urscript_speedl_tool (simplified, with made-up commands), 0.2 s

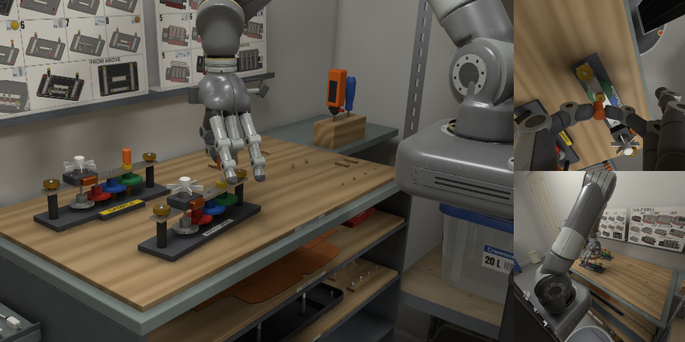R -55 362 1123, 3 100 -6, 46 -6 -89, 14, tips 0 -21 157, 30 102 173, 0 17 160, -30 111 168. Base. Camera 1375, 1 32 95, 100 -4 0

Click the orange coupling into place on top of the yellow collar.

speedl(in_tool([-0.002, 0.030, 0.012, 0.00, 0.00, 0.00]), a=5)
rq_move(255)
set_thumb([0.000, 0.000, 0.000])
set_index([0.000, -0.005, 0.000])
set_middle([0.000, 0.000, 0.000])
set_ring([0.000, 0.000, 0.000])
set_base([0.000, 0.000, 0.00])
